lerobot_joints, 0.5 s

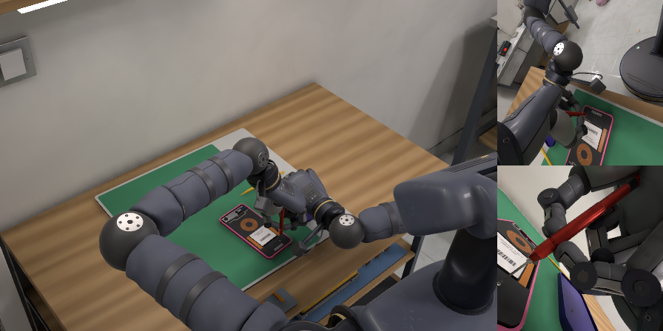R joints 65 28 -93 109 -23 -74 80, 608 -21 835, 77 -5 -64, 62 31 73, 0, tips 35 65 102, 21 42 64, 5 40 64, -10 38 59, -22 38 55. L joints 96 33 -98 98 112 -63 -49, 485 50 848, 11 14 -98, 29 94 17, 0, tips 18 -37 107, 19 -57 108, 7 -45 62, -10 -43 56, -22 -42 51. Torso joints 559. Base. Camera -283 470 1796, 69 -31 -66, -39 -92 2
{"right_j1.pos": 65.0, "right_j2.pos": 27.8, "right_j3.pos": -93.2, "right_j4.pos": 109.0, "right_j5.pos": -23.4, "right_j6.pos": -74.5, "right_j7.pos": 80.2, "right_grip.pos": 0, "right_thumb_x.pos": 34.8, "right_thumb_y.pos": 65.2, "right_thumb_z.pos": 101.9, "right_index_x.pos": 20.7, "right_index_y.pos": 41.7, "right_index_z.pos": 63.9, "right_middle_x.pos": 5.4, "right_middle_y.pos": 40.0, "right_middle_z.pos": 64.2, "right_ring_x.pos": -9.9, "right_ring_y.pos": 38.0, "right_ring_z.pos": 59.0, "right_little_x.pos": -22.1, "right_little_y.pos": 37.8, "right_little_z.pos": 54.9, "left_j1.pos": 95.5, "left_j2.pos": 32.7, "left_j3.pos": -97.5, "left_j4.pos": 97.7, "left_j5.pos": 111.9, "left_j6.pos": -63.1, "left_j7.pos": -48.9, "left_grip.pos": 0, "left_thumb_x.pos": 17.8, "left_thumb_y.pos": -36.6, "left_thumb_z.pos": 106.5, "left_index_x.pos": 18.7, "left_index_y.pos": -56.8, "left_index_z.pos": 107.6, "left_middle_x.pos": 6.8, "left_middle_y.pos": -44.8, "left_middle_z.pos": 62.2, "left_ring_x.pos": -9.9, "left_ring_y.pos": -42.9, "left_ring_z.pos": 56.4, "left_little_x.pos": -21.6, "left_little_y.pos": -41.5, "left_little_z.pos": 51.3, "t1.pos": 559.1, "forward.pos": 0.0, "left.pos": 0.0, "turn_left.pos": 0.0}

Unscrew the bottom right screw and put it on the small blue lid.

{"right_j1.pos": 65.0, "right_j2.pos": 27.8, "right_j3.pos": -93.2, "right_j4.pos": 108.9, "right_j5.pos": -23.3, "right_j6.pos": -74.4, "right_j7.pos": 80.2, "right_grip.pos": 0, "right_thumb_x.pos": 34.3, "right_thumb_y.pos": 65.5, "right_thumb_z.pos": 101.7, "right_index_x.pos": 20.6, "right_index_y.pos": 41.7, "right_index_z.pos": 64.5, "right_middle_x.pos": 5.4, "right_middle_y.pos": 39.7, "right_middle_z.pos": 64.3, "right_ring_x.pos": -9.9, "right_ring_y.pos": 38.0, "right_ring_z.pos": 58.9, "right_little_x.pos": -21.8, "right_little_y.pos": 37.4, "right_little_z.pos": 55.0, "left_j1.pos": 96.8, "left_j2.pos": 34.5, "left_j3.pos": -99.4, "left_j4.pos": 101.4, "left_j5.pos": 106.8, "left_j6.pos": -58.3, "left_j7.pos": -35.0, "left_grip.pos": 0, "left_thumb_x.pos": 19.0, "left_thumb_y.pos": -45.1, "left_thumb_z.pos": 101.4, "left_index_x.pos": 19.7, "left_index_y.pos": -50.4, "left_index_z.pos": 104.5, "left_middle_x.pos": 6.9, "left_middle_y.pos": -44.7, "left_middle_z.pos": 62.2, "left_ring_x.pos": -10.0, "left_ring_y.pos": -42.9, "left_ring_z.pos": 56.5, "left_little_x.pos": -21.3, "left_little_y.pos": -41.6, "left_little_z.pos": 51.4, "t1.pos": 558.9, "forward.pos": 0.0, "left.pos": 0.0, "turn_left.pos": 0.0}
